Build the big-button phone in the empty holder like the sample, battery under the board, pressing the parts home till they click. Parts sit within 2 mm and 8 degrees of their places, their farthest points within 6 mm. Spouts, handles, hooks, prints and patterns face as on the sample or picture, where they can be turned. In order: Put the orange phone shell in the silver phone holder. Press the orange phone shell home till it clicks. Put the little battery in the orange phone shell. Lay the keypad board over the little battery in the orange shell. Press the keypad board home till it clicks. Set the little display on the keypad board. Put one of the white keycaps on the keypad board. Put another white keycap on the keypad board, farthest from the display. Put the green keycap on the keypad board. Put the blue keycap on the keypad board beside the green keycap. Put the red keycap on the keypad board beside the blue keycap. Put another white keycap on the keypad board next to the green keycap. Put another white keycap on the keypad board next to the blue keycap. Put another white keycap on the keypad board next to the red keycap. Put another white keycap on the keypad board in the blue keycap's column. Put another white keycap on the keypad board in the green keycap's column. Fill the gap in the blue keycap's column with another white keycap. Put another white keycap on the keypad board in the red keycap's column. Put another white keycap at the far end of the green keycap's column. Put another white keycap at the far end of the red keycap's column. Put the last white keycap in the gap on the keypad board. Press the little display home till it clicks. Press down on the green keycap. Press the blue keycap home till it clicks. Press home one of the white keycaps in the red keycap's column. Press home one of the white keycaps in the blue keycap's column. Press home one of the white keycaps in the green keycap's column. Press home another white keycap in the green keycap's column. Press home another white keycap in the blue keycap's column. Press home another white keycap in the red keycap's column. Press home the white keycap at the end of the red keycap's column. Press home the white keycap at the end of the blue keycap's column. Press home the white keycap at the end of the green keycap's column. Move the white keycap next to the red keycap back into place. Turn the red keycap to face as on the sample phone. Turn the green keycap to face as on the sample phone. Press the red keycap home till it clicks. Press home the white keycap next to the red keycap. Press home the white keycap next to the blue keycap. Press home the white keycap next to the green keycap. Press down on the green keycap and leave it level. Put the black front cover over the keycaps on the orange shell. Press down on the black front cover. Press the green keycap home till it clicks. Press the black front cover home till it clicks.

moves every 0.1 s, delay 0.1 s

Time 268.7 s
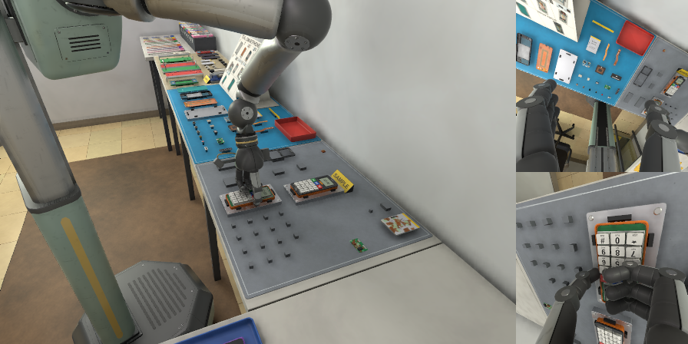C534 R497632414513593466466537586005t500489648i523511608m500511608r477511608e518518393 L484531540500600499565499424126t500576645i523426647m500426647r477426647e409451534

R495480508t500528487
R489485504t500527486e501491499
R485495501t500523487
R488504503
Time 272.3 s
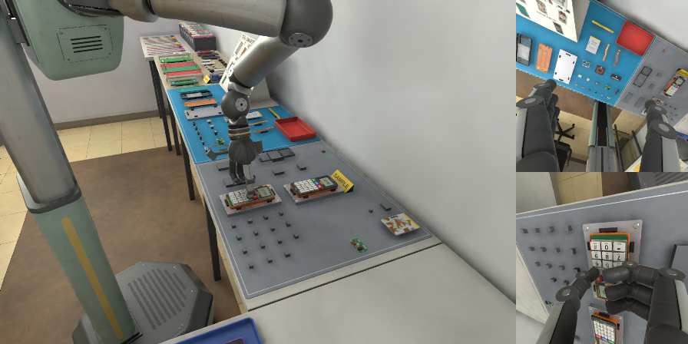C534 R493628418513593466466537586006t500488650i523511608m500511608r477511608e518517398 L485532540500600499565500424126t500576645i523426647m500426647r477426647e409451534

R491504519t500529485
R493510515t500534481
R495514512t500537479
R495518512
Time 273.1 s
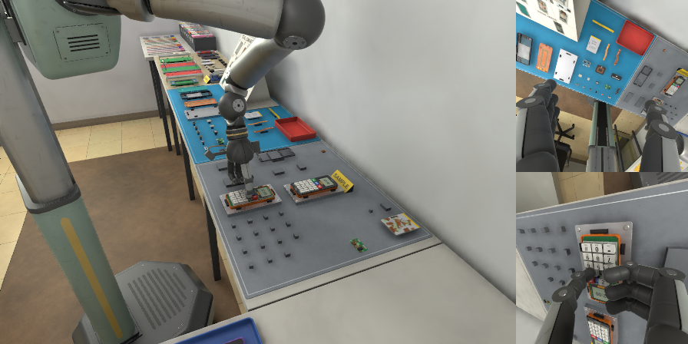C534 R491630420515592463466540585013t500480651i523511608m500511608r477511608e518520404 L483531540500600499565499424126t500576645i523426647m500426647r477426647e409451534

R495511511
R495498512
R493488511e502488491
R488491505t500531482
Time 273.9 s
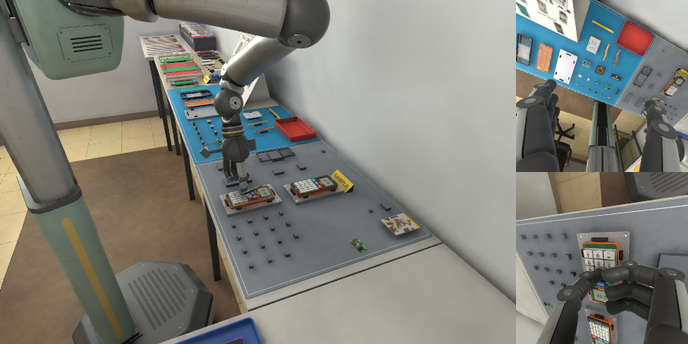C534 R487629421513594467466535587000t500505641i523511608m500511608r477511608e518518403 L484531540500600499565499424126t500576645i523426647m500426647r477426647e408450535

R499515500t500505497
R501507498t500489509
Rt500488510
R500501497t500486511
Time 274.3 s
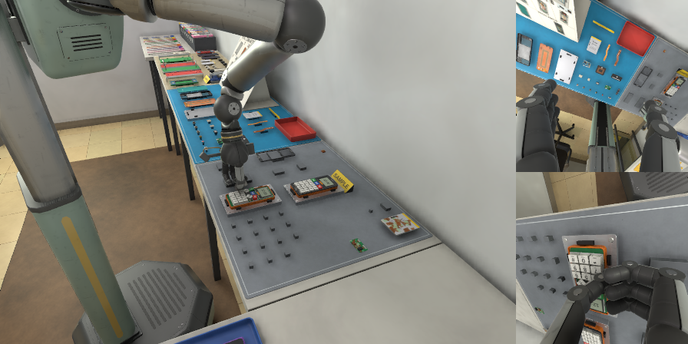C534 R487633423513594468465534587000t500518633i523511608m500511608r477511608e517521404 L484532541500600499565499424126t500576645i523426647m500426647r477426647e408450535

Rt500486509
Rt500485510
Rt500483510
R501502494t500482511
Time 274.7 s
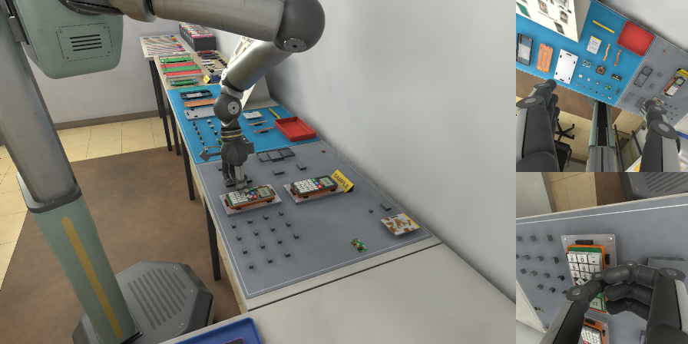C534 R486633423513594469465534587000t500515637i523511608m500511608r477511608e518521404 L483531541500600499565499424126t500576645i523426647m500426647r477426647e408450535

R500496495t500480511
R500489495t500478511
R501486496501500501500t500478510
R503487497504500502500t500476509
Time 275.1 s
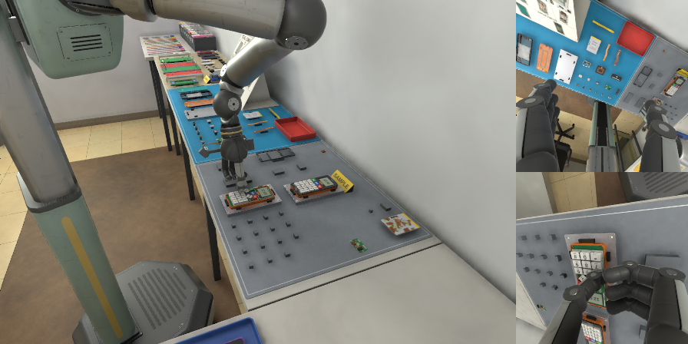C534 R486629423512594469465534588000t500505643i523511608m500511608r477511608e518520403 L484532541500600499565499424126t500576645i523426647m500426647r477426647e408450534

R509490497509500503500t500477508
R516492496513500505500t500496501
R519494495515500505500t500510496
R519496495515500505500t500514495
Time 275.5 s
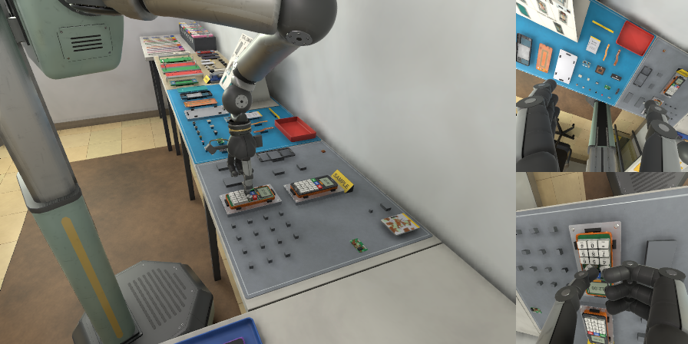C534 R492626422506598483464518591007t500487650i523511608m500511608r477511608e518514386 L484531541500600499565499424126t500576645i523426647m500426647r477426647e408450534

R515497496512500504500
R512498497509499503500t500506498e484499462
R507499498
R501499499502500500500
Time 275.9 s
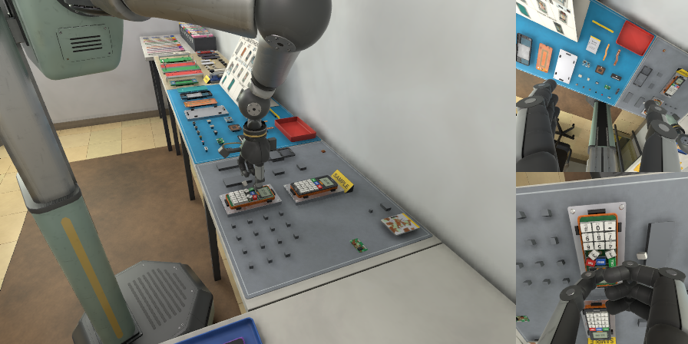C534 R498625421500600499463501593000t500499646i523511608m500511608r477511608e510511362 L484531540500600499565499424126t500576645i523426647m500426647r477426647e408451534

hold
R498500500500500500500
R498500499499500500500
R495501499493500498500
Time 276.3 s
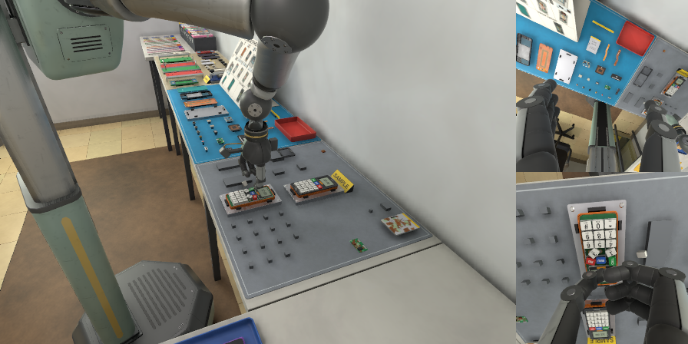C534 R498625421500600500463500593000t500500645i523511608m500511608r477511608e509511360 L484532541500600499565499424126t500576645i523426647m500426647r477426647e408451534

R493502500487500495500
R493502502485500494500
R494502502485500494500
R494502501486500495500
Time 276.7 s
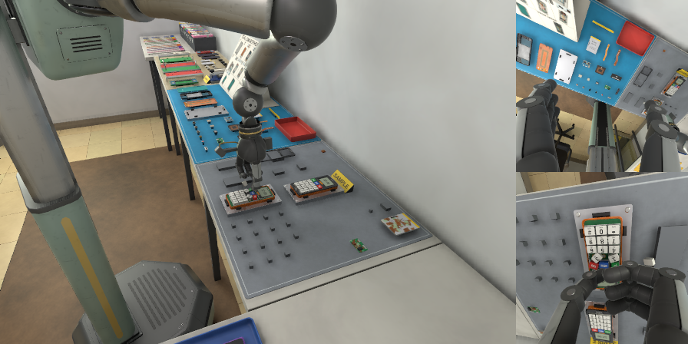C534 R497626420507598482463519591000t500500645i523511608m500511608r477511608e515514375 L484532541500600499565499424126t500576645i523426647m500426647r477426647e408451534

R494503500488500495500e507505552
R495506500492500497500e504503538
R498510500e501502521
R499513499
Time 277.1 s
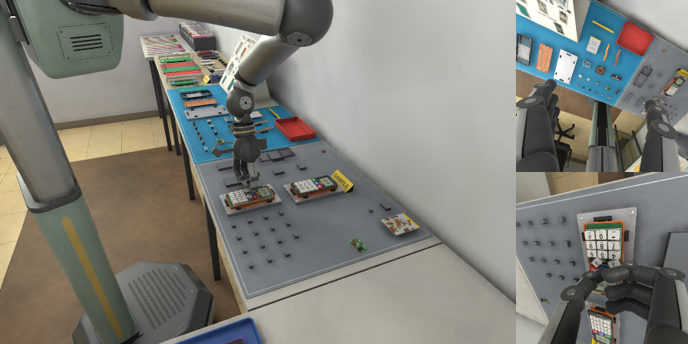C534 R495628420513594468465535587000t500500645i523511608m500511608r477511608e518516395 L484531541500600499565499424126t500576645i523426647m500426647r477426647e408450535

R498516499
R498516500
Rt500501501
hold
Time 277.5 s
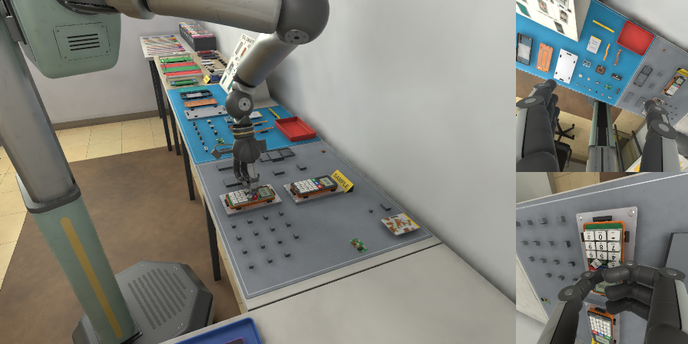C534 R495629420514593467465536587000t500498644i523511608m500511608r477511608e518516397 L483531541500600499565499424126t500576645i523426647m500426647r477426647e409451535

Rt500502502
Rt500502502
hold
R499504499t500502503
R498492499
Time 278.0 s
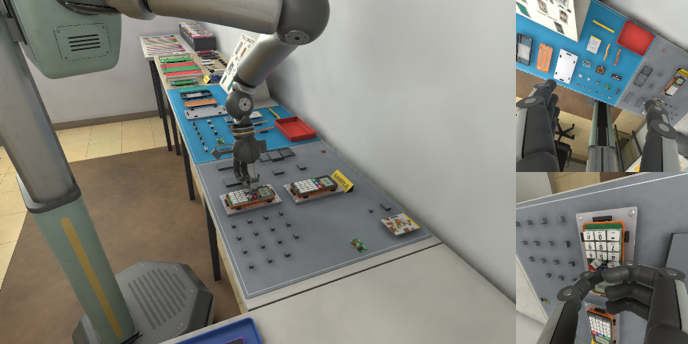C534 R495629420514593467465536587000t500498643i523511608m500511608r477511608e518517398 L483532541500600499565499424126t500576645i523426647m500426647r477426647e409451534

R495491493t500503502
R490494487t500502500
R486498485t500501499
R486500486
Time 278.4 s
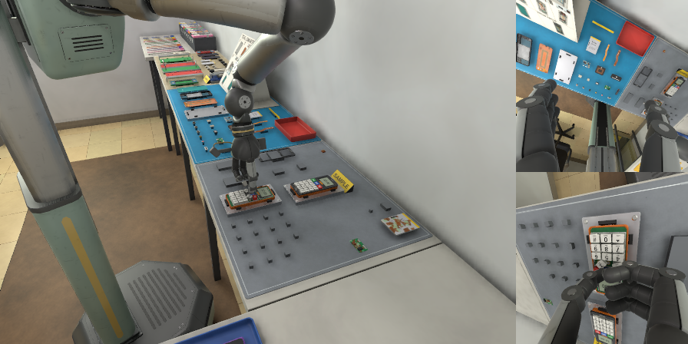C534 R494627418512594468465535587000t500500646i523511608m500511608r477511608e518515394 L484532541500600499565499424126t500576645i523426647m500426647r477426647e408451534

R490501490
R496500497
hold
hold
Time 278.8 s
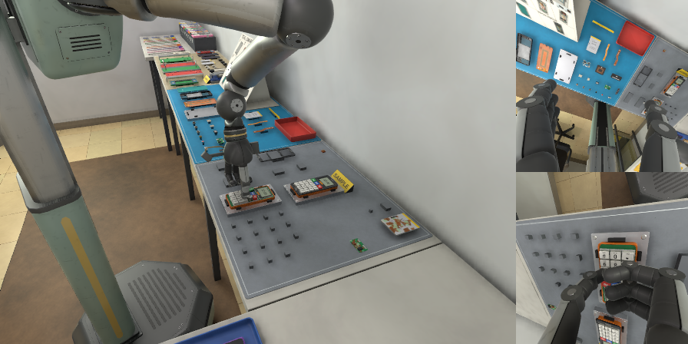C534 R490627413513594468465534587000t500500645i523511608m500511608r477511608e518516391 L484531541500600499565499424126t500576645i523426647m500426647r477426647e408450535

R499505500
R499510500
R498512500
R498516500e499508507
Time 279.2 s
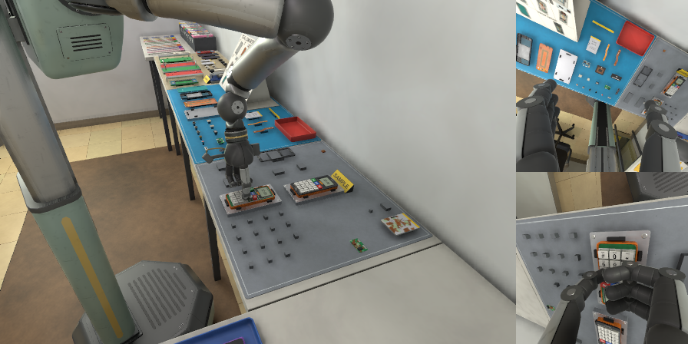C534 R491628414513594468465535587000t500500645i523511608m500511608r477511608e518517392 L484531541500600499565499424126t500576645i523426647m500426647r477426647e408450535

R498516499
R499516499
R499515498501501501500t500501502
hold
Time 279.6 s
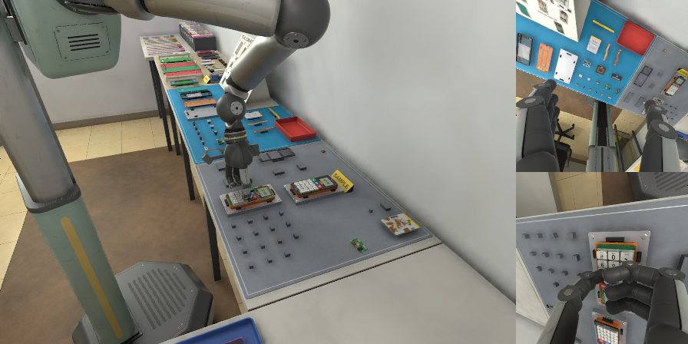C534 R490629414514593467465535587000t500498643i523511608m500511608r477511608e518517393 L483531541500600499565499424126t500576645i523426647m500426647r477426647e409451535

R499513499t500501503
R498502499
R498492500
R496492506t500503501
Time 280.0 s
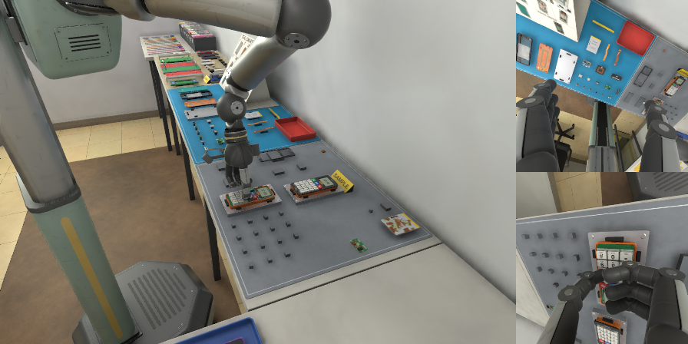C534 R490628414513594468465535587000t500498645i523511608m500511608r477511608e518517393 L483532541500600499565499424126t500576645i523426647m500426647r477426647e409451534

R492496513t500502500
R492499511t500501499
hold
hold
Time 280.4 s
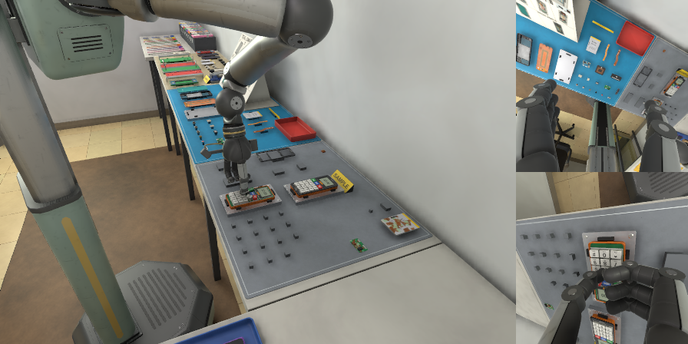C534 R489627418513594468465534587000t500500646i523511608m500511608r477511608e518517397 L484531541500600499565499424126t500576645i523426647m500426647r477426647e408450534

hold
hold
hold
R499505500
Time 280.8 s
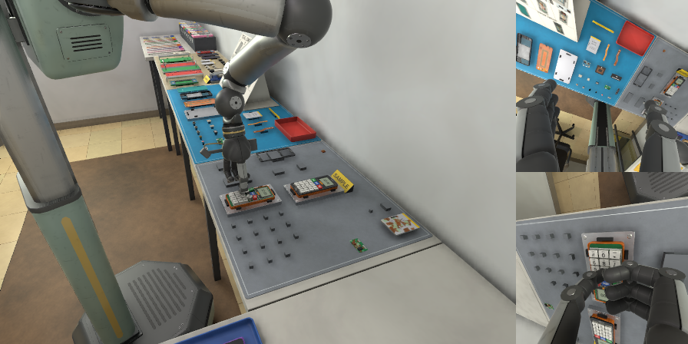C534 R489627418513594468465534587000t500500645i523511608m500511608r477511608e518517396 L484531541500600499565499424126t500576645i523426647m500426647r477426647e408450534

R499510500
R499513500
R498516500
R498516500
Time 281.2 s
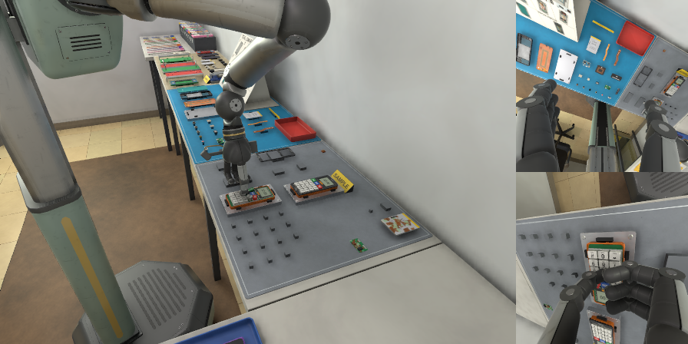C534 R489629418513594468465535587000t500500644i523511608m500511608r477511608e518518397 L483531541500600499565499424126t500576645i523426647m500426647r477426647e408450535

Rt500502501
R499515499t500502501
Rt500502502
hold
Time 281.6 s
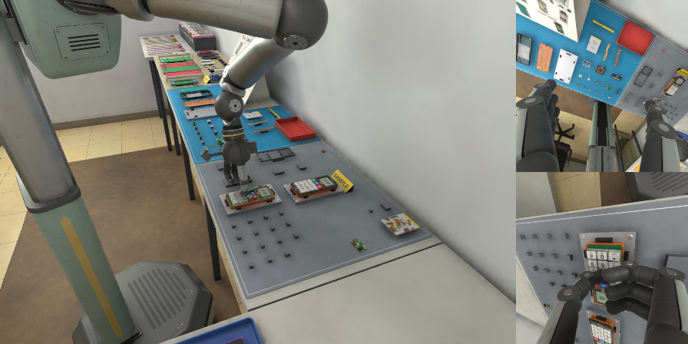C534 R489629418514593467465536587000t500498643i523511608m500511608r477511608e518519397 L483532541500600499565499424126t500576645i523426647m500426647r477426647e409451534

hold
Rt500502503
hold
R499508500
R499496500t500502504e501494499
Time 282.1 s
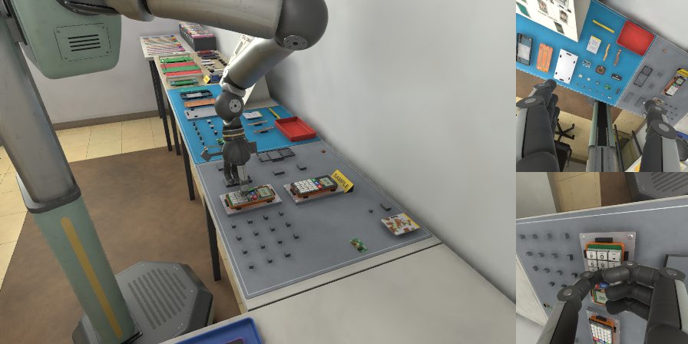C534 R489629418514594467465535587000t500498644i523511608m500511608r477511608e518519397 L483532541500600499565499424126t500576645i523426647m500426647r477426647e409451534

R497491503t500503503
R494494510t500503501e501495515
R492498513t500502498e500497521
Rt500500498
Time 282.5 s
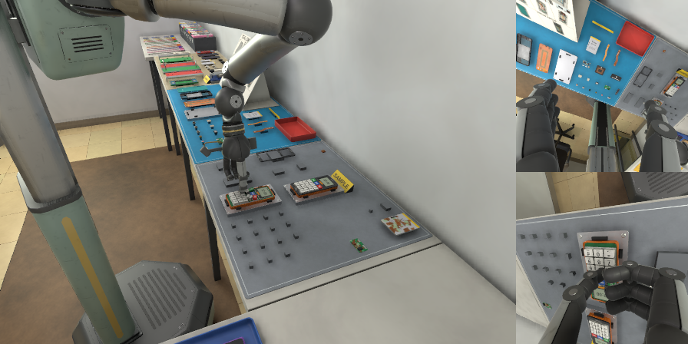C534 R488627421513594468465534587000t500500647i523511608m500511608r477511608e519517400 L484532540500600499565499424126t500576645i523426647m500426647r477426647e408451534

R497499502
hold
hold
hold
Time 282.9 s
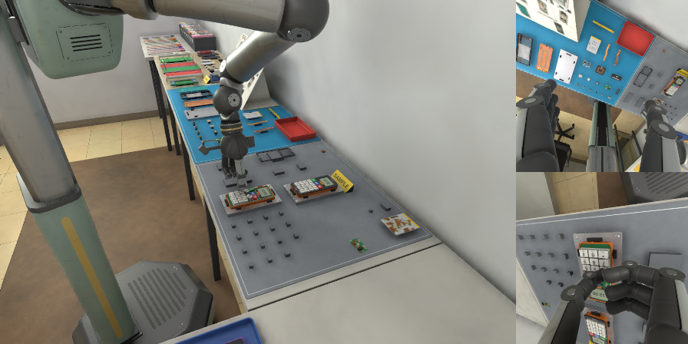C534 R487627422513594468465534587000t500500645i523511608m500511608r477511608e518516403 L484531541500600499565499424126t500576645i523426647m500426647r477426647e408450535

R499505500
R499510500
R499513500
R499516500
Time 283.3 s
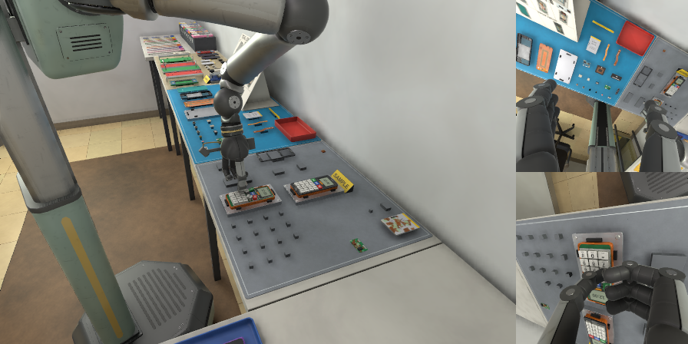C534 R487628422513594468465535587000t500499645i523511608m500511608r477511608e518517403 L484531541500600499565499424126t500576645i523426647m500426647r477426647e408450534

R499516500t500501500
Rt500502501
Rt500502502
Rt500504502
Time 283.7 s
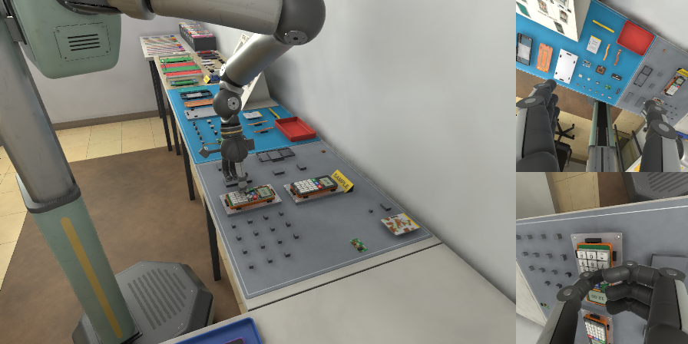C534 R487629422514593467465536587000t500498643i523511608m500511608r477511608e518518404 L483531541500600499565499424126t500576645i523426647m500426647r477426647e409451535

R499512500
R499502500
R498492499t500503502
R493492496t500504501
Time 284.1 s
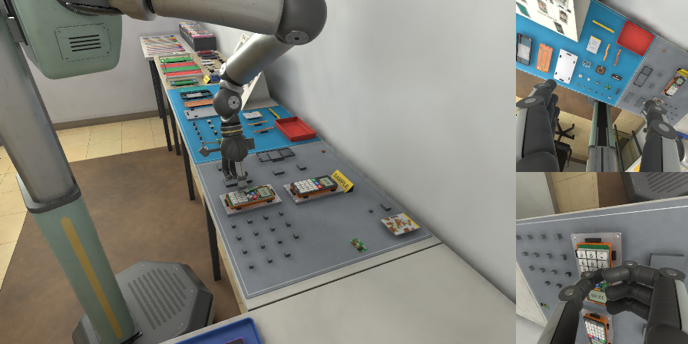C534 R487628422513594468465535587000t500499645i523511608m500511608r477511608e518518404 L484532541500600499565499424126t500576645i523426647m500426647r477426647e409451534

R487496495t500502500
R488499497t500500499
hold
hold
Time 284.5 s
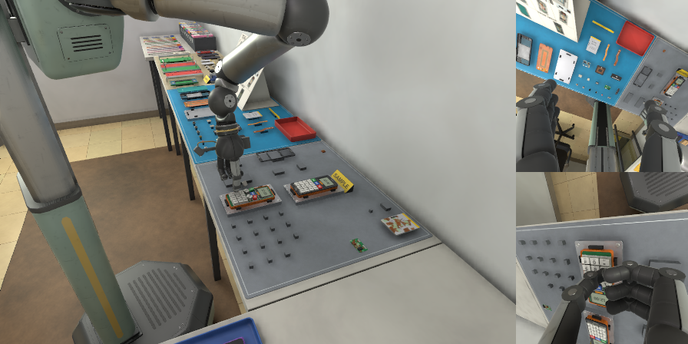C534 R484627420513594468465534587000t500501645i523511608m500511608r477511608e518518403 L484531541500600499565499424126t500576645i523426647m500426647r477426647e408450534

hold
hold
hold
R498505499
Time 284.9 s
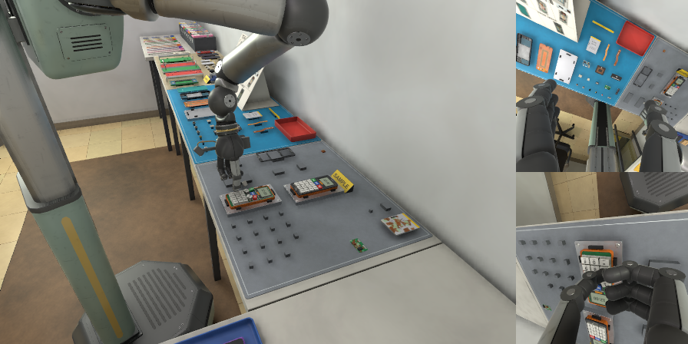C534 R484627420513594468465534587000t500500645i523511608m500511608r477511608e518518403 L484531541500600499565499424126t500576645i523426647m500426647r477426647e408450534

R498510499
R499513500
R499515501e498508505
R499516501e499506505
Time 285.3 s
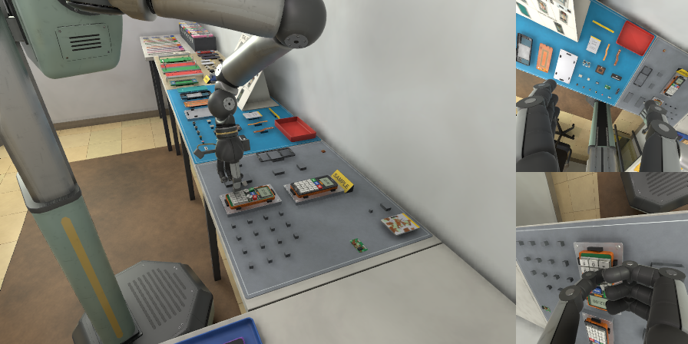C534 R484629420513594468465535587000t500500643i523511608m500511608r477511608e518519404 L483531541500600499565499424126t500576645i523426647m500426647r477426647e408450535

Re499507502
Rt500501502
hold
Rt500502503
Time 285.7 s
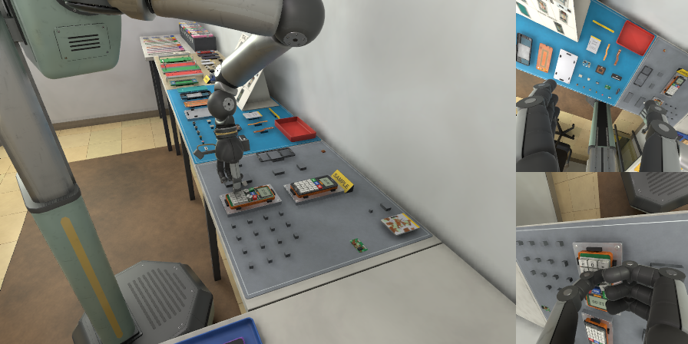C534 R484629420513594467465535587000t500498642i523511608m500511608r477511608e518519405 L483532541500600499565499424126t500576645i523426647m500426647r477426647e409451534

R499513500
R499504500
R499492499t500502504
R502491493t500503503
R504496486t500502501
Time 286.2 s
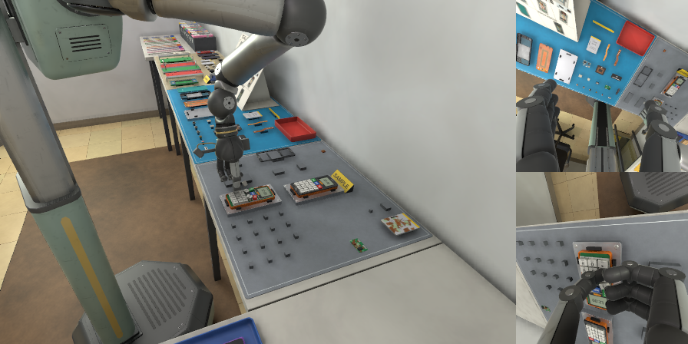C534 R484628421513594468465534587000t500499646i523511608m500511608r477511608e518518404 L484532541500600499565499424126t500576645i523426647m500426647r477426647e409451534

R502499487t500501499
Rt500500498
hold
hold
